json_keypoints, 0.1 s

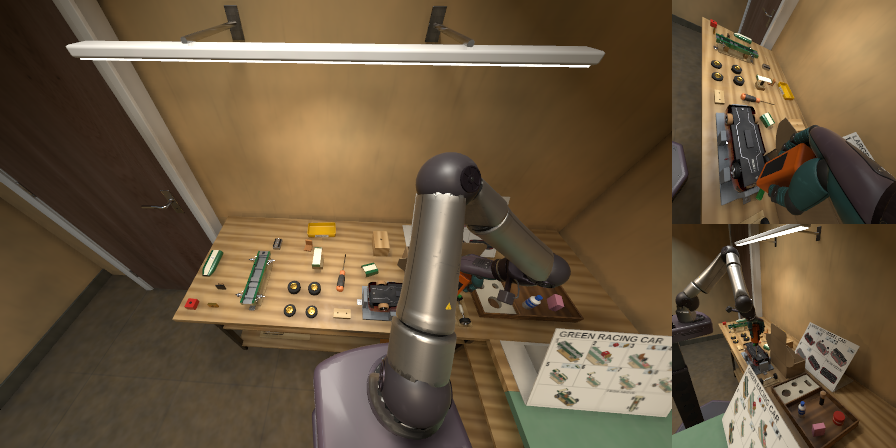R 303 -288 283, 2 -1 -100, 82 57 1, 36, tips 15 20 124, 21 71 125, 3 71 125, -13 69 122, -28 67 109. Base. Camera 20 141 926, 67 -10 -73, -15 -99 0
{"arm": {"points": [301.1, -286.9, 402.7, 280.2, -304.1, 282.5, 326.2, -272.3, 282.9], "thumb": [15.4, 20.4, 124.3], "index": [21.4, 71.4, 125.3], "middle": [3.3, 71.2, 125.5], "ring": [-12.8, 69.3, 121.5], "little": [-28.1, 67.4, 109.2]}, "base": [0.0, 0.0, 0.000]}

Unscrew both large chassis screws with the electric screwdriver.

{"arm": {"points": [343.7, -284.3, 397.9, 331.5, -299.1, 277.7, 362.0, -271.5, 278.3], "thumb": [15.7, 54.5, 113.3], "index": [20.7, 53.0, 120.2], "middle": [3.6, 60.4, 121.7], "ring": [-12.0, 64.1, 120.3], "little": [-28.0, 67.3, 109.2]}, "base": [-0.2, 0.0, 0.000]}
